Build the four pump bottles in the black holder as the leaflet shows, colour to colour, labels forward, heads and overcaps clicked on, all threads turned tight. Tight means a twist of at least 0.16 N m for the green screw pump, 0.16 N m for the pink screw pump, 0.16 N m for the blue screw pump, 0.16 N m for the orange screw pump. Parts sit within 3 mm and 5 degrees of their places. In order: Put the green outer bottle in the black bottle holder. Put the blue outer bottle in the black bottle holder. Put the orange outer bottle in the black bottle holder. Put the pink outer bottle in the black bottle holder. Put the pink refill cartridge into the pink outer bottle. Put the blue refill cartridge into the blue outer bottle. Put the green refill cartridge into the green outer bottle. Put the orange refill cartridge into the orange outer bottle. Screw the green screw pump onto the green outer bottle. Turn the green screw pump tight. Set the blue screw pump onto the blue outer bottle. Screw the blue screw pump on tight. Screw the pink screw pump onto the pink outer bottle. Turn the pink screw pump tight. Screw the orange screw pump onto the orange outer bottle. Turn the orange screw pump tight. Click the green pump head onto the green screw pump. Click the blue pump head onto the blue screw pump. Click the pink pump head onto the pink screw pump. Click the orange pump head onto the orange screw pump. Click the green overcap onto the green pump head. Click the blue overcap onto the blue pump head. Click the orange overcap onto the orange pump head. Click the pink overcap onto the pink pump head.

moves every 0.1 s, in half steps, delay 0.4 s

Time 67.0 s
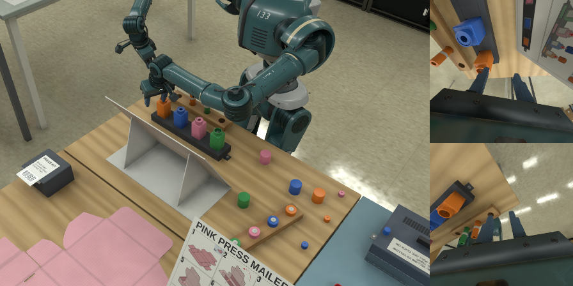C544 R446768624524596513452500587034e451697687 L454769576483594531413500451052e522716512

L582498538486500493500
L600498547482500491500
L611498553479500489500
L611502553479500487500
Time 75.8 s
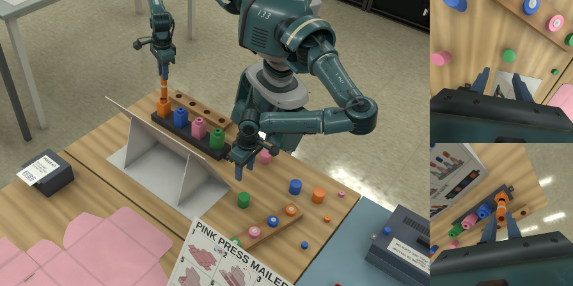C544 R459751590500600500452500588021e447689664 L533775491500600500441500419050e606701488

L467524394498478500500e431512483
Re502492498 L455528402498482502500
L458532430500484502500
L468532456500486500500
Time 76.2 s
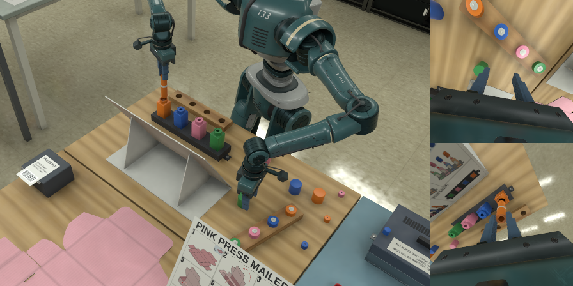C544 R460751590500600500452500588021e447689664 L534778468501600501456501410050e603702487

L481518479
L492506496
L498500502498500500500
hold
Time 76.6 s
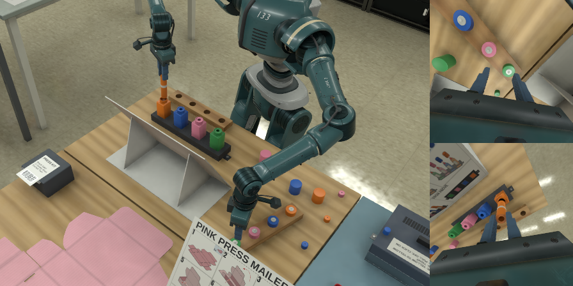C544 R459751590500600500452500588021e447688664 L527784448500600501470501405050e588706484

hold
hold
hold
R496504500 L496512498
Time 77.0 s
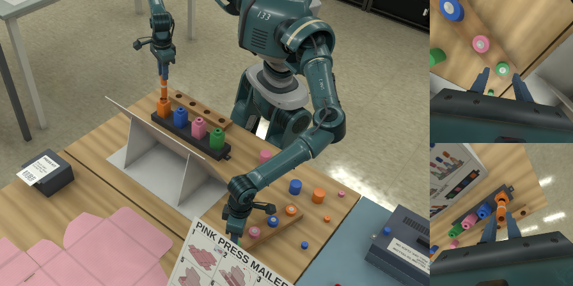C544 R459751590500600500452500588021e448688664 L525787445500600500473500404050e584708484

R490512499502500498500 L494524496
R492520498 L496538496
R498528500 L498542498
R502542500 L500532500
R500556500 L500516500500500500460
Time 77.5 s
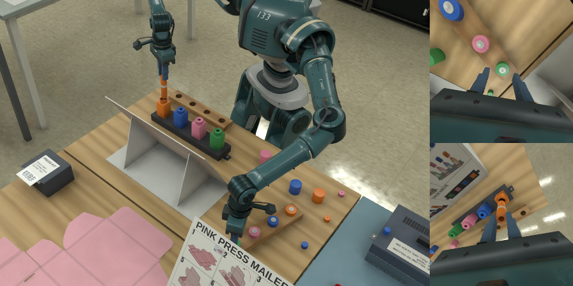C544 R459752590500600500452500588021e447689664 L524788445500600500473500404050e582709484

R500564500 L500508500500500500460
R500568500 L500502500500500500460
R500558500 L500500500500500500460
R500542500
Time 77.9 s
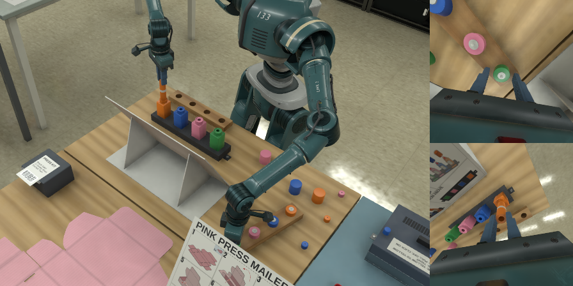C544 R458758590501600501452500588021e447692663 L524795444500600500473500404050e580712485

R500526500
R500516500
hold
hold
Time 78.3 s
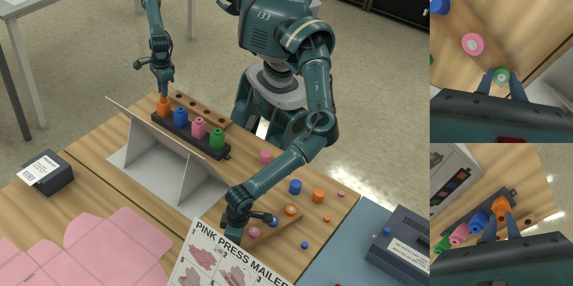C544 R458773590501600501452500588021e447700662 L524796444500600500473501404034e579712485

hold
hold
hold
hold
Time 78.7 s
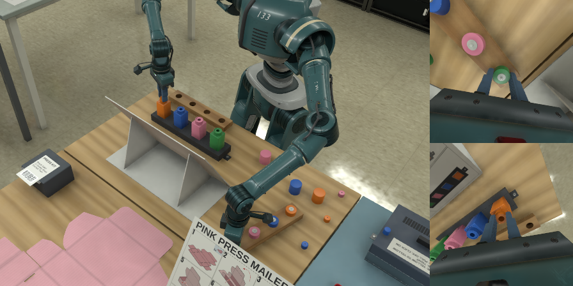C544 R458776590501600501452500588021e447701661 L524796444500600500473501404034e579712485

L502498500
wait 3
R500500500500500500512 L500474502500498500500
L502448510500492500500
L512436539500478500500
L522438575500466500500
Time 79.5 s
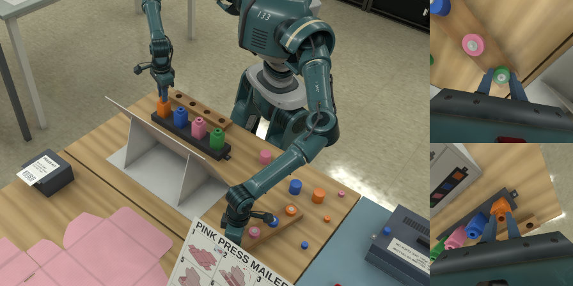C544 R458776590501600501452500588021e447701661 L524796444500600500473501404034e580712485

L523448599500454500500
R498496502500502500500 L520458611500444500500
R488478509500510500500 L514468617500438498500
R471460521500520500500 L510474620502434498500
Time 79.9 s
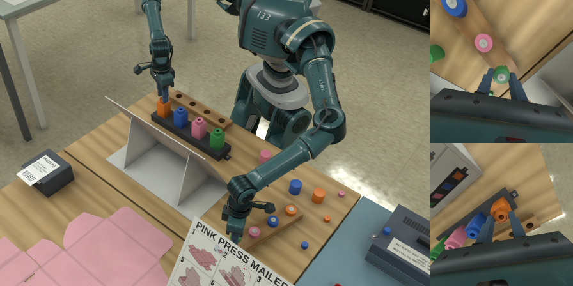C544 R458776590501600501452500588033e447701661 L525785450500600500484500401034e590706485

R440464547500536500500 L504476622502430500500
R413478570500552500500 L496480622500426500500
R400492583500560500500e514490577 L490482623500424500500e482496495
R398500581500560500500e515492567 L484484625502422500500
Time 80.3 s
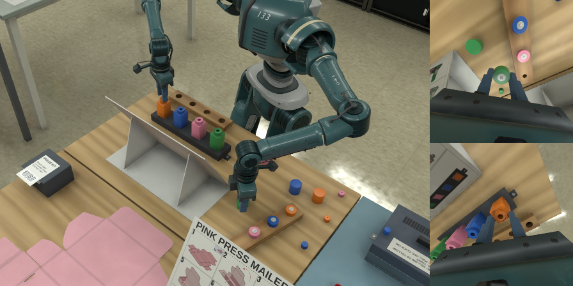C544 R457774591501600501455500589033e447700663 L529777471500600499520499402034e600703486

R417504566500552500500 L480486621500424500500
R440504547500542500500 L474490619500426500500
R469502524500524500500 L466492618500428500500
L462492618502432500500
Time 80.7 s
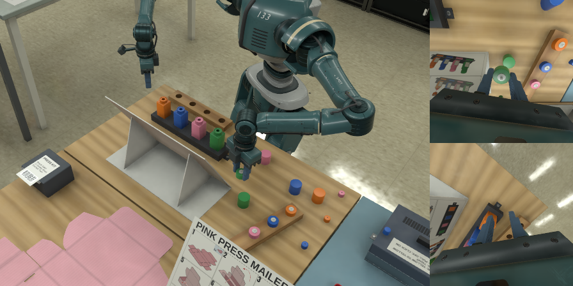C544 R438768607501600500494500600033e449697681 L528771501500600499573500432034e599702486

L456496614500438502500e376524508
L453500606500444502500
R500500500 L458506584500452502500
L469514558502460500500
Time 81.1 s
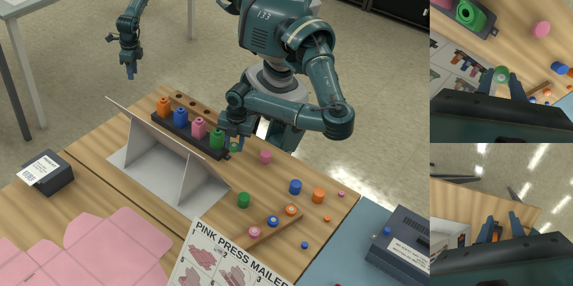C544 R427769616501600499520500598033e451698685 L522769527500600499598499480034e579707484

L483510529502476500500
hold
hold
hold
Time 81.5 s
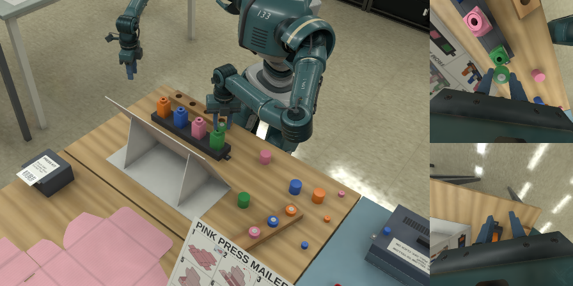C544 R427769616501600500519500598033e451697685 L513770548500600500598500518034e557713489

hold
hold
hold
hold
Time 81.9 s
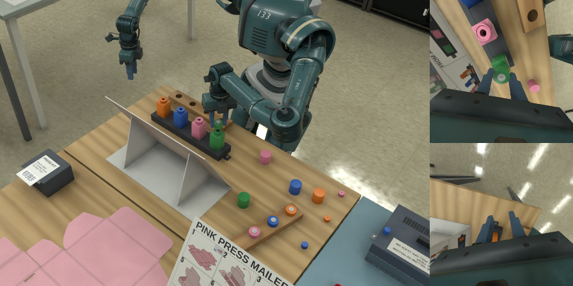C544 R427769616501600500519500598033e451697685 L511770550500600500597500525034e556713489

L500504498
L500510494
L500516496
L500518500
L500520500
L500520500
L500516500
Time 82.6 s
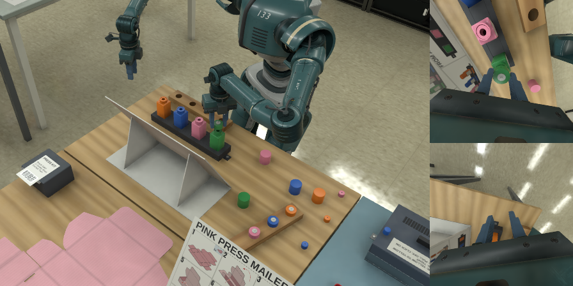C544 R427769616501600500519500598033e451697685 L511772549500600500597500525034e556714489

L500510500
L500506500
hold
hold
